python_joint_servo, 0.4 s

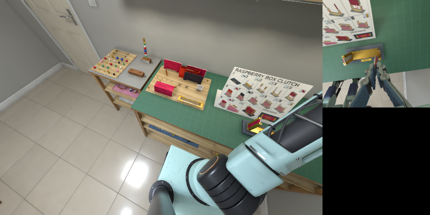R joints 28 49 -38 57 28 82 114, 472 -445 289, 0 0 -100, 12 -99 0, 5. Torso joints 399. Base. Camera -18 162 720, 48 21 -85, 40 -91 0
arm.servo_j([0.482, 0.858, -0.660, 0.992, 0.489, 1.428, 1.995])
arm.gripper.move(0.005)
torso.move(0.399)
base.move(0.000, 0.000, 0.000)

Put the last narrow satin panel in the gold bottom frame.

arm.servo_j([0.504, 0.912, -0.664, 1.008, 0.523, 1.363, 2.070])
arm.gripper.move(0.000)
